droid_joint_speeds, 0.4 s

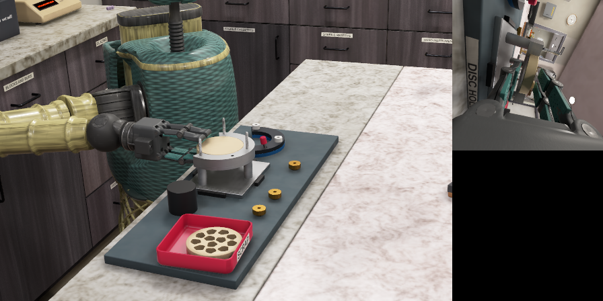R joints 111 70 83 128 42 13 -29, 707 -144 1102, 69 73 -1, 1 1 100, 35. Torso joints 431. Camera 2058 -535 1700, -87 29 -40, 34 94 -5

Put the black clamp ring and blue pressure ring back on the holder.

[0.42, 0.15, -0.31, 0.13, 0.81, 0.07, -0.66, 0.68, 0.001]
